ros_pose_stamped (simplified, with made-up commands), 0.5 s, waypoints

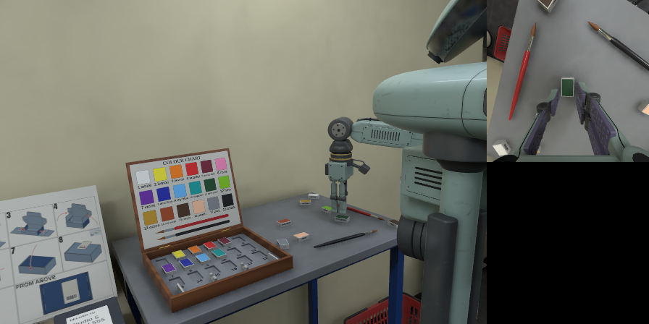R 652 -124 52, 0 0 -100, -52 85 0, 30. Base. Camera -176 548 422, 90 -38 -20, -40 -92 -6
pose: {position: {x: 0.6518, y: -0.1244, z: 0.0517}, orientation: {x: -0.269, y: 0.963, z: -0.001, w: 0.001}}
gripper: {position: 0.0300}
base: {forward: 0.0000, left: 0.0000, turn_left: 0.000}

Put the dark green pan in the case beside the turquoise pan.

pose: {position: {x: 0.6499, y: -0.1259, z: 0.0261}, orientation: {x: -0.263, y: 0.965, z: 0.003, w: 0.001}}
gripper: {position: 0.0360}
